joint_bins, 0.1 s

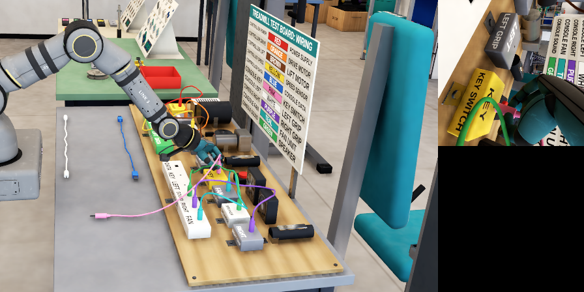R joints 0 53 4 90 -9 -21 -58, 667 34 862, 58 -44 -68, 61 79 0, 1, tips 14 29 90, 15 48 93, 6 38 54. Torso joints 577. Base. Camera 242 -1388 1542, 26 89 -38, 97 -25 7

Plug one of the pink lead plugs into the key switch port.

122 128 123 128 140 127 124 0 128 128 128 128 128 128 128 128 128 128 128 128 128
